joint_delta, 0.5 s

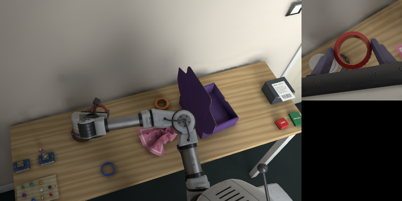R joints 11 113 -90 95 -114 97 100, 799 278 204, 70 -22 -68, -31 -95 -1, 80. Torso joints 555. Base. Camera 77 261 1359, 52 -17 -84, -28 -96 2

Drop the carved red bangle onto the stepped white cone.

R370473475360447459424487
